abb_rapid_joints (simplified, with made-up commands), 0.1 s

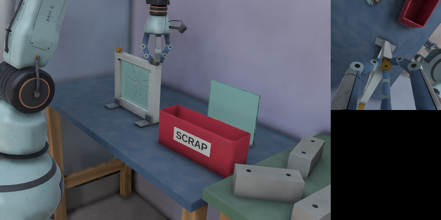R joints -22 3 97 -4 68 -167, 403 154 242, 1 1 -100, -99 -17 -1, 21, tips 0 -19 147, 18 9 146, -15 10 146. Torso joints 146. Base. Camera -85 -907 512, 42 83 -36, 90 -43 5
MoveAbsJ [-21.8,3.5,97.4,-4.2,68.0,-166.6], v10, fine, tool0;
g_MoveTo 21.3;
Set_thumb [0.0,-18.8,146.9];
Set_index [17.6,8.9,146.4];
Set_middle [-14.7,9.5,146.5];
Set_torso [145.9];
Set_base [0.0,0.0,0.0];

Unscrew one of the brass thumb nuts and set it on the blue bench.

MoveAbsJ [-21.8,3.5,97.4,-4.2,68.2,-148.2], v10, fine, tool0;
g_MoveTo 25.0;
Set_thumb [0.0,-21.8,146.9];
Set_index [20.6,10.4,146.4];
Set_middle [-17.3,11.0,146.5];
